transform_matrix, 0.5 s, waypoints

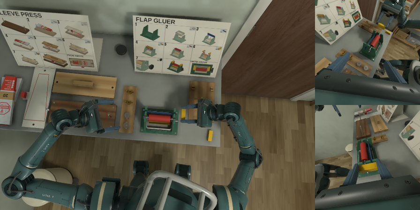R 413 -61 146, -1 82 -57, 100 0 -1, 51. L 372 232 208, 27 -71 -65, -93 -36 0, 100. Base. Camera 209 44 1122, 23 1 -97, 9 -100 1
right matrix: 0.007 1.000 -0.008 0.413 0.571 0.002 0.821 -0.061 0.821 -0.010 -0.571 0.146; gripper: 0.051
left matrix: 0.233 -0.933 0.275 0.372 -0.603 -0.360 -0.712 0.232 0.763 0.000 -0.646 0.208; gripper: 0.100
base: 0.000 0.000 0.000

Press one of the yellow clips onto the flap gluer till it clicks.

right matrix: 0.007 1.000 -0.008 0.412 0.571 0.002 0.821 -0.046 0.821 -0.010 -0.571 0.142; gripper: 0.040
